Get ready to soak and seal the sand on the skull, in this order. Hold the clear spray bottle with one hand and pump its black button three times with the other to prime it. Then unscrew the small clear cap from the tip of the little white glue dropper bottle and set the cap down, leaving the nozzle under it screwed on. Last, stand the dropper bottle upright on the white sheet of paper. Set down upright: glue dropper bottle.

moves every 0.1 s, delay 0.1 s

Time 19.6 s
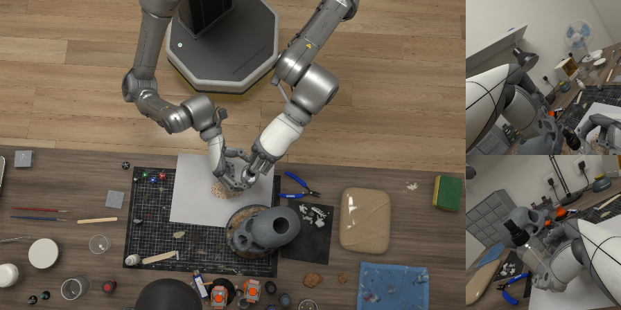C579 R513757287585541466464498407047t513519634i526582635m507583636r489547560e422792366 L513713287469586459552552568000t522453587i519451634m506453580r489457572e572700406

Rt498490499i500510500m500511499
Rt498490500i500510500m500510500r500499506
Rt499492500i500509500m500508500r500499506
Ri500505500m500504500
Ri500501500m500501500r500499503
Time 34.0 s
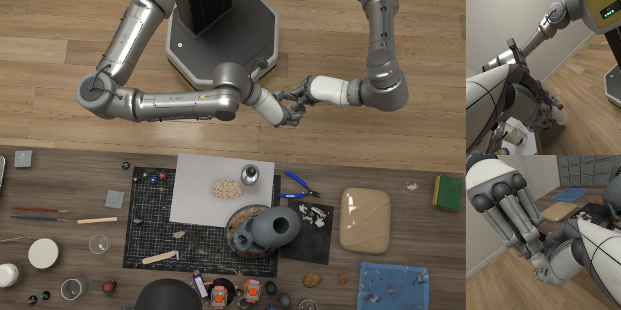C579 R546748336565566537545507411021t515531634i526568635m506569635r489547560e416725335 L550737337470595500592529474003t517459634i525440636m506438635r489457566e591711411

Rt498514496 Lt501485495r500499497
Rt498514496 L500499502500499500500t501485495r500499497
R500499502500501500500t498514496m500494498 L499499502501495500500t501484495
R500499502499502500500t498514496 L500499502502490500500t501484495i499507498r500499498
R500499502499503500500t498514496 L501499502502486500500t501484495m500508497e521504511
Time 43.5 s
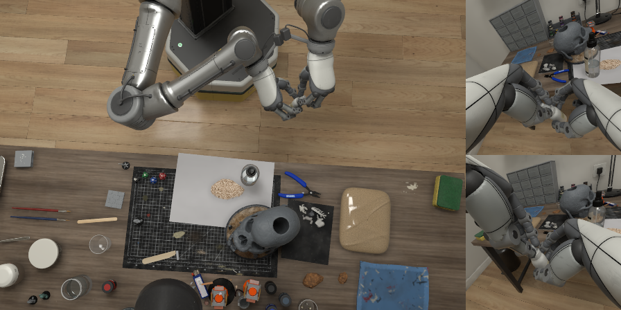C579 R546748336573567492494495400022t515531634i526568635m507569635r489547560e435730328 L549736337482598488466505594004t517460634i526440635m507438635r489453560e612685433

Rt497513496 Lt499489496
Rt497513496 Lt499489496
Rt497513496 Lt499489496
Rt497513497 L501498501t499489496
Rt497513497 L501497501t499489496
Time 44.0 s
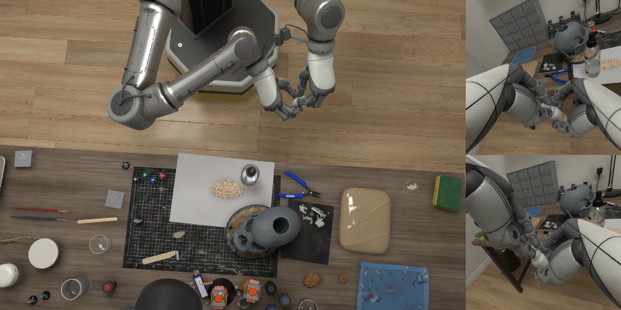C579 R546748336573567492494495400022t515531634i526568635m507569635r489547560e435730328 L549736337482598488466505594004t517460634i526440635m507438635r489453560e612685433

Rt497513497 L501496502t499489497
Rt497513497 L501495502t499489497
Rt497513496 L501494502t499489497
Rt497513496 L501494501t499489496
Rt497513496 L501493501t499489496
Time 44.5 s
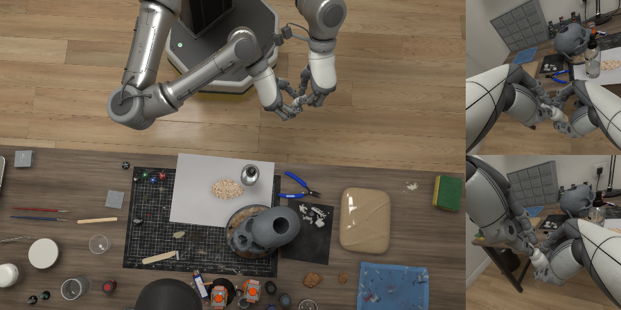C579 R546748336573567492494495400022t515531634i526568635m507569635r489547560e435730328 L549734337482598488466505594004t517460634i526440635m507438635r489453560e612684433

Rt497513497 L501493501t499489496
Rt497513497 L502493502t499489496
Rt497513497 L502493502t499489496
Rt497513496 L501493502t499489496
Rt497513496 L501495501t499489496
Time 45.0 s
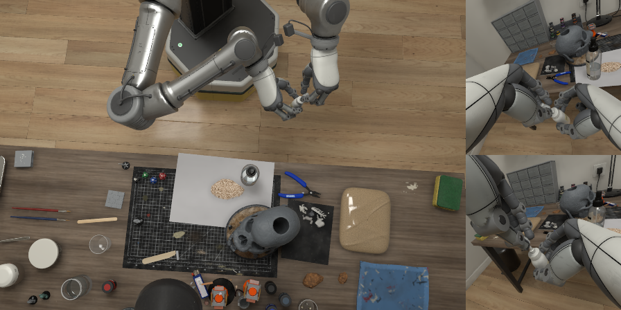C579 R546748336573567493494495400022t515531634i526568635m507569635r489547560e435730328 L550731338482598489466505594004t517460634i526440635m507438635r489453560e612682434

Rt497513496 L500497501t499489497
Rt497513497 Lt498489497
Rt497513497 Lt498489496
Rt497513497 Lt498489496
R495499499500502499500t497513496 L502499497500500499500t498489496
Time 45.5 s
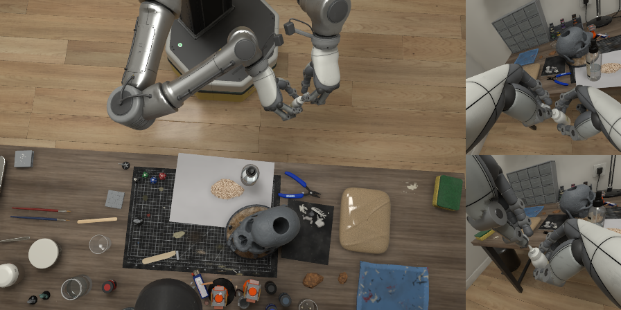C579 R546748336573567493494495400022t515531634i526568635m507569635r489547560e435730328 L550730337482598488466505594004t517460634i526440635m507438635r489453560e612682434

R488500494499504499500t497513496 L506498489500502498500t498489496
R478500487499506499500t497513496 L510498478499504497500t498489496
R468500482499508498500t496513497 L514498468499505496500t498489496
R461499478498511498500t496513497 L516500461498507495500t498489497e484507482
R458498475498512498500t496513497 L518503457498507494500t498489497
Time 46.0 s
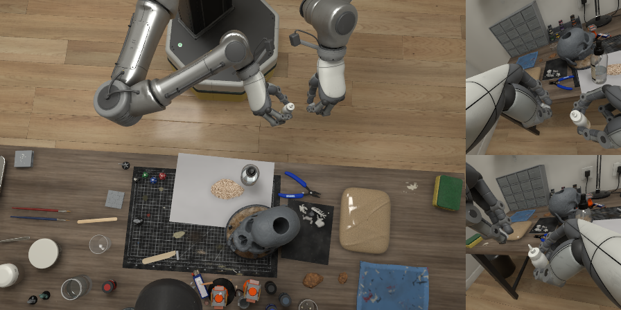C579 R537748330574566485485495401022t515531634i526568635m507569635r489547560e424727331 L554730328485598489471506595004t517460634i526440635m507438635r489453560e609683430

R458498474498512498500t496513496 L520509456497507494500t498489496
R457499474498513498500t496513496 L519516457497507494500t498489496
R457500474498514498500t496513496 L518524461498506494500t498489496
R458501474498516498500t496513497 L516530465498505495500t498489496
R459504473498518497500t496513497 L514535468497504496500t498489496e477529479
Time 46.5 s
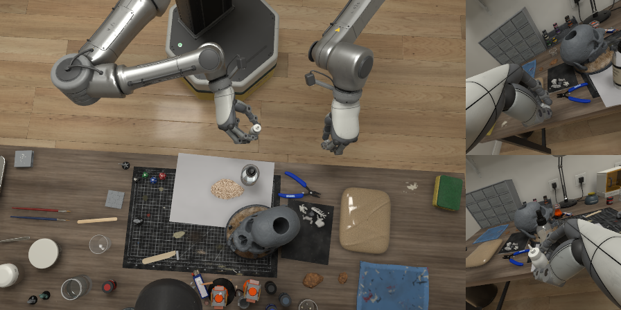C579 R513748315571562466462493408022t515531634i526568635m507569635r489547560e403713343 L564737305494599489485510598004t517460634i526440635m507438635r489453560e598692419

R460507472497519497500t496513497 L513539471497504496500t498489496
R461509472497520497500t496513496 L512540473498504496500t498489496
R462511472497522496500t496513496 L512540474498503497500t498489497
R462513471497523496500t496513496 L509536480498503497500t498489497
R463513471497523496500t496513497 L506532488t498489496
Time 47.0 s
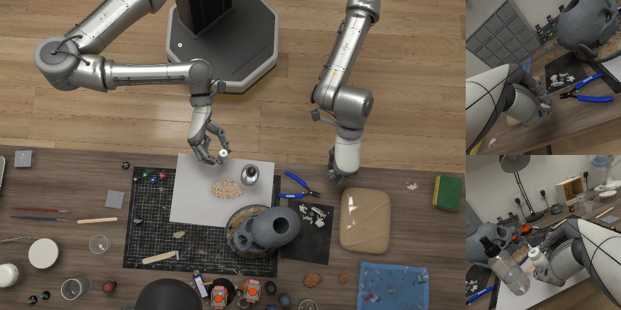C579 R491752298558555440432492427022t515531634i526568635m507569635r489547560e397707349 L572758288499599487493513599004t517460634i526440635m507438635r489453560e583709408

R467511474497521497500t496513497 L503526495t498489496
R471510477497519497500t496513497 L501519499t498489496
R478508482498515498500t496513496 L500513502t497489496
R485505488498510498500t496513496e504510496 L500508503t497489496
R492502494499506499500t496513496e503506497 L500505503t497489496
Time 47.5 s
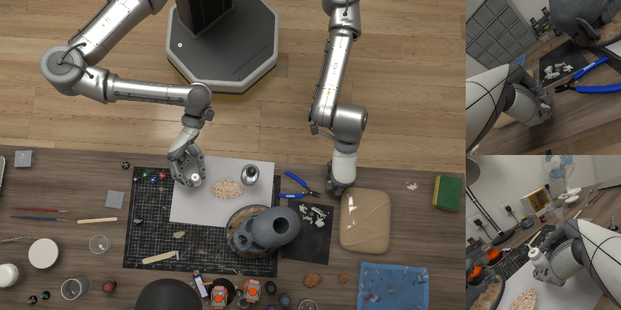C579 R473758283536549421411495456022t515531634i526568635m507569635r489547560e397714347 L573771284501599486495514599004t517460634i526440635m507438635r489453560e574719405

R497500499t496513496e504504497 Lt497489496
Rt496513497 Lt497489497
Rt496513497 Lt497489497
Rt496513497 L500499503t497490497
Rt496513496 Lt497489496
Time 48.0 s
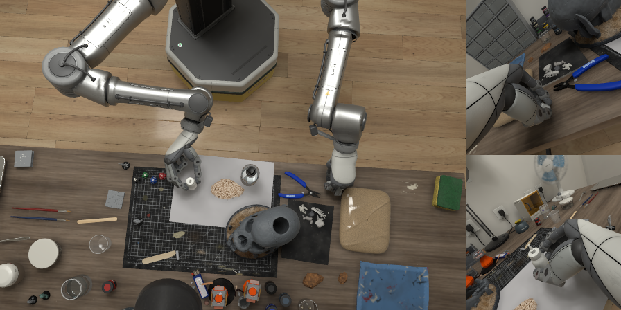C579 R471759282533548418408495460022t515531634i526568635m507569635r489547560e398715347 L573772284501599486495514599004t517460634i526440635m507438635r489453560e573720405

Rt496513496 Lt497489496
Rt496513496 Lt497489496
Rt496513496 Lt497489496
Rt496513497 Lt497489497
Rt496513497 Lt497489497
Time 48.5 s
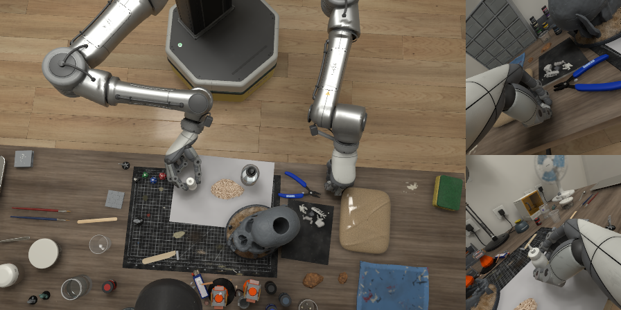C579 R471759282533548419408495460022t515531634i526568635m507569635r489547560e398715347 L574772284501599486495514599004t517460634i526440635m507438635r489453560e573720405

Rt496513497 Lt497489497
Rt496513496 L500499503t497489496
Rt496513496 Lt498493498i499504499m500504499
Rt496513496 Lt499498500i500501500m500501500
Rt496513496 Lt500501500i500499500m500499500
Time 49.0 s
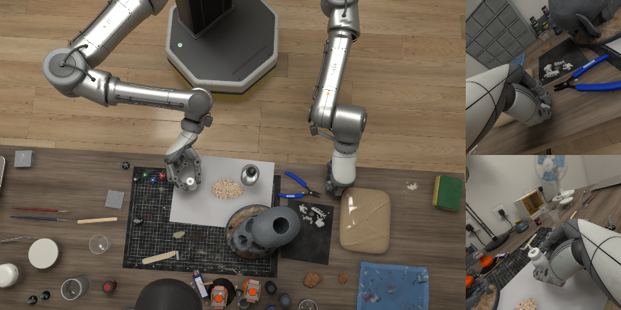C579 R471759282533548419408495460022t515531634i526568635m507569635r489547560e398715347 L574772283501599486495514599004t517460634i526440636m507438635r489453560e573720405

Rt496513497
Rt496513497 Lm500500499
Rt496513497 Lt500502500i500499500m500499500
Rt496513496 Lt499505500i500496500m500496500
Rt496513496 Lt498509500i500491499m500492499r500502504
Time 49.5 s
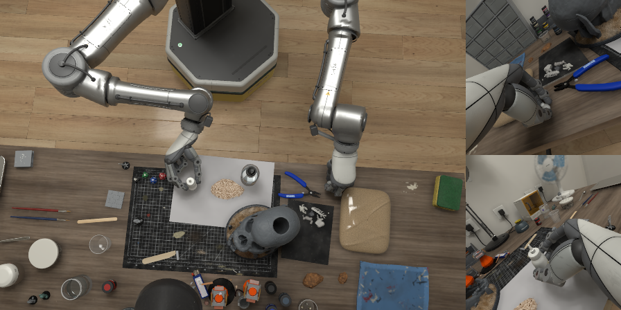C579 R471759282533548419408495460022t515531634i526568635m507569635r489547560e398715347 L574772283501599486495514599007t517461634i526438636m507436635r489453560e573720405

Rt496513496m500494497 Lt498514500i499489499m500490499r500503507
Rt496513496 Lt498514500i499493500m500495500r500503507
Rt496513497i499495499 Lt498512500r500501506
Rt496513497m500494498 Lr500500504
R500500501t496513496 L499497504t499506501r500500503
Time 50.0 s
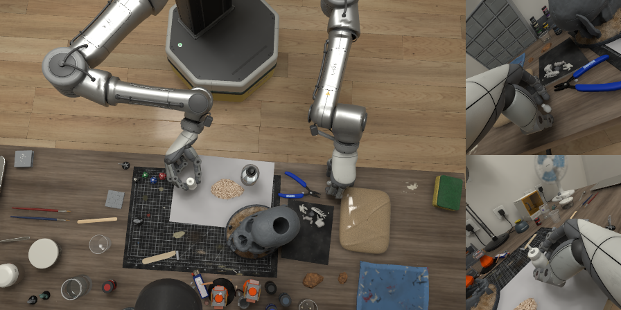C579 R471759282533548419408495460022t515531634i526568635m507569635r489547560e398715347 L574771283501599486495514599030t515473633i525427635m507427635r489457568e573720405

R501503501501500499500t496513496 L499490504
R501506501503500499500t496513496i499494498 L499481504t500500501
R500508500504500499500t496512497 L499471505499500500500t501495500e507481503
R500508500504500499500t496512497 L498462508497500500500t501494500e519474506
R501507501t496513497 L497456515494499500500t501495500
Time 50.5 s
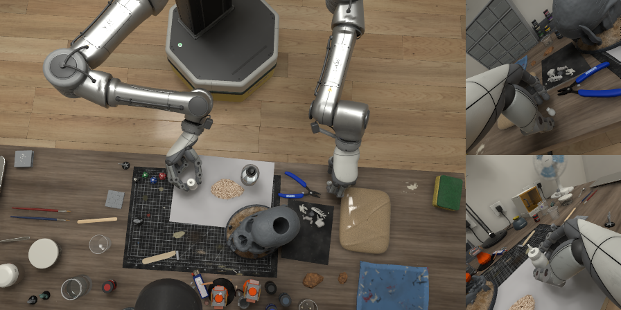C579 R471762281533551420408498460022t515531634i526568635m507569635r489547560e398716346 L573765284501599486495515599033t514476634i525427635m507427635r489457571e577715406

R501505502502500500500t496513497i499495499 L495455521492498500500
R500503501t496513496 L495457523491498500500
R499504501t496513496 L494464521492499500500
R500504501t496513496 L495473515494500500500
R500502501t496513497 L497482509497500500500
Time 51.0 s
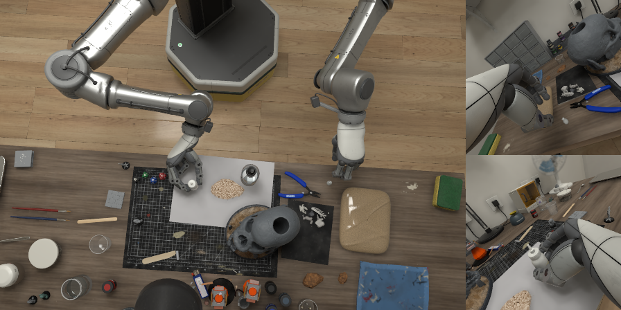C579 R471766281534553422408500460022t515531634i526568636m507569635r489547560e398718346 L571742292503596472492528596028t515471634i525427635m507427635r489457571e597700416

Rt496512497 L499492505
Rt496512497
Rt496513496
Rt496513496
Rt496512497 L500498502499500500500
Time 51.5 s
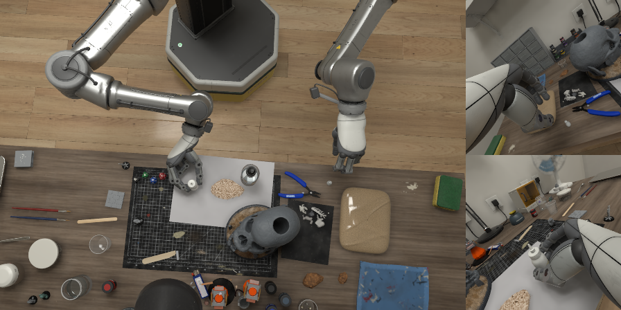C579 R471766281534553422408500460021t515531634i526568636m507569635r489547560e398718346 L570738294503595469492531595028t515471634i525427635m507427635r489457571e599698418

Rt496512497
R500499501t496512497 L500499501
Rt496512497
Rt496512497
Rt496512497
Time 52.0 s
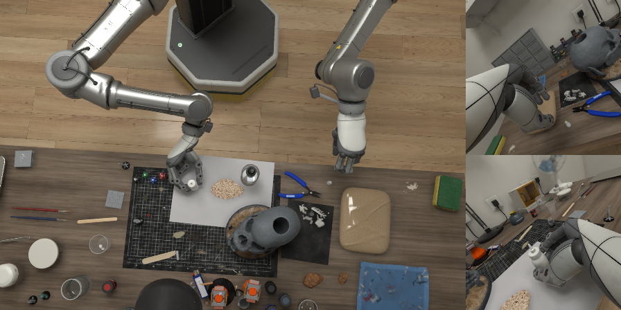C579 R471766281534553422408500460021t515531634i526568636m507569635r489547560e398718346 L570738294503595469492531595028t515471634i525427635m507427635r489457571e599699418

Rt497509498i500496499m500496499
Rt499503499i500499499m500498499
Rt500499500i500501500m500501500
hold
Ri500501500m500501500
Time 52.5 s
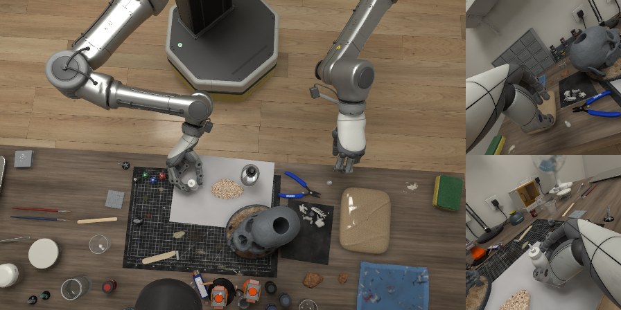C579 R471766281534553422408500460023t515529634i526569635m508570635r489547560e398718346 L570738294503595469492531595028t515471634i525427635m507427635r489457571e599699418

Rt500499500i500501500m500501500
Rt500497500i500503500m500503500
Rt499493500i500508500m500506500r500499503
Rt499491500i500511500m500509500r500497506
Rt498490500i500512500m499511500r500497507
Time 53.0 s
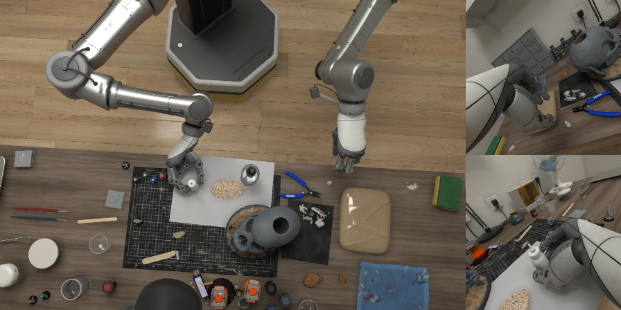C579 R471767281534553422408500460031t515526634i526573636m508574635r489547561e398718346 L570738294503595469492531595028t515471634i525427635m507427635r489457571e599699418

Rt499494500r500498507
hold
Rr500500503
hold
R500498502
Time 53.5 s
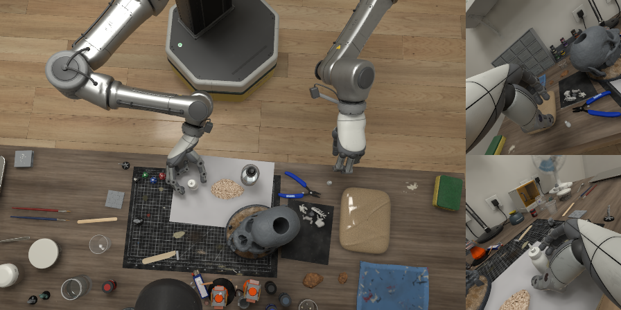C579 R471767281534553422408500460052t513517634i526585636m507584635r489543570e398718346 L570738294503595469492531595028t515471634i525427635m507427635r489457571e599699418

R498495507
R495491512
R493486517
R492482521
R491479523
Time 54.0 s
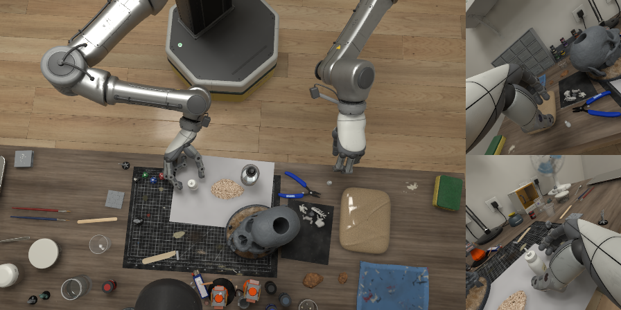C579 R469763285534553422408500460052t513517634i526585636m507584635r489543571e397713348 L570738294503595469492531595028t515471634i525427635m507427635r489457571e599699418

R491477523
R491476522
R492475520
R493480516
R496486511
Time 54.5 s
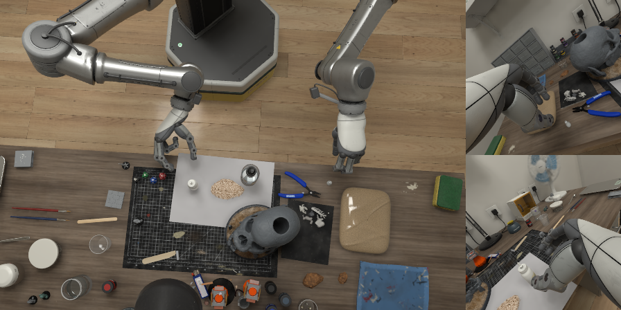C579 R465752297534553422408499460052t513517634i526585636m507584635r489543571e394696355 L570738294503595469492531595028t515471634i525427635m507427635r489457571e599699418

R498493506
hold
hold
hold
hold
R500497501
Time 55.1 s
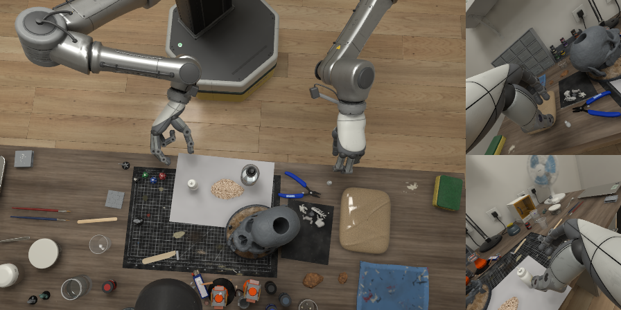C579 R463748300534553422408500460052t513517634i526585636m507584635r489543571e394690357 L570738294503595469492531595028t515471634i525427635m507427635r489457571e599699418

hold
hold
hold
hold
hold
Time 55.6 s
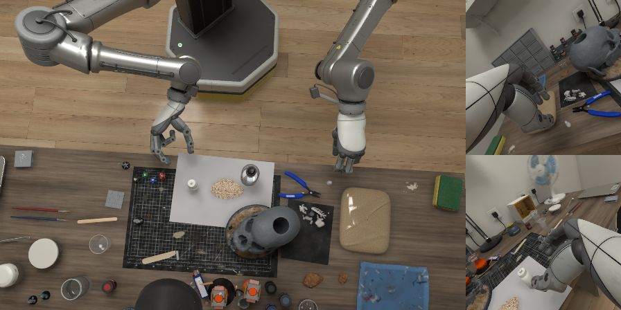C579 R463748300534553422408500460052t513517634i526585636m507584635r489543571e394690358 L570738294503595469492531595028t515471634i525427635m507427635r489457571e599699418

hold
hold
hold
hold
hold
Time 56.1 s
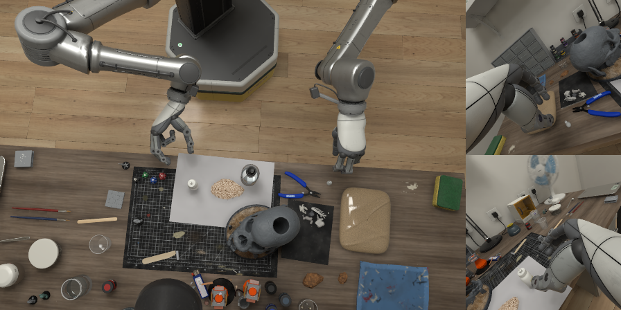C579 R463748300534553422408500460052t513517634i526585636m507584635r489543571e394690358 L570738294503595469492531595028t515471634i525427635m507427635r489457571e599699418

done
